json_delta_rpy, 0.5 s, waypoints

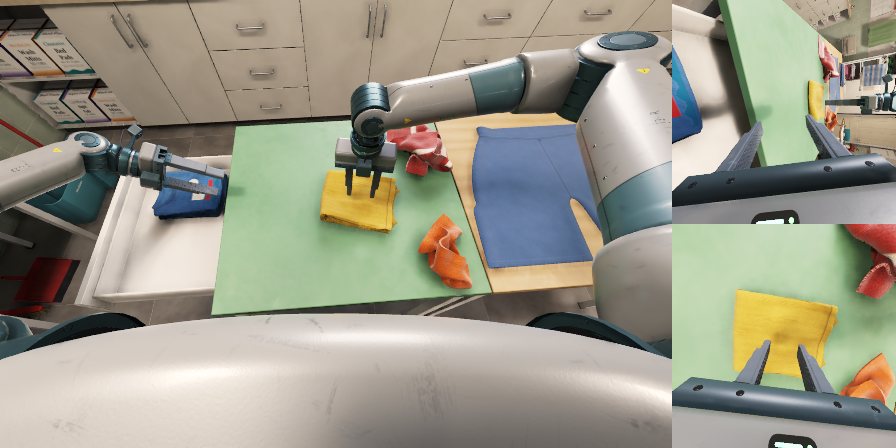R 509 -66 888, 2 -2 -100, -15 -99 2, 50. L 533 326 889, 6 -85 -53, 3 -53 85, 80. Base. Head 0 63. Camera 119 2 1468, 45 0 -89, 0 -100 0

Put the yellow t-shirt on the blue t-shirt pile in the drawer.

{"right": {"position": {"x": 2.6, "y": 1.5, "z": -5.5}, "rotation": {"roll": 0.7, "pitch": 1.2, "yaw": -0.8}}, "left": {"position": {"x": -2.4, "y": 19.9, "z": -43.4}, "rotation": {"roll": -7.3, "pitch": 0.1, "yaw": 0.4}}}
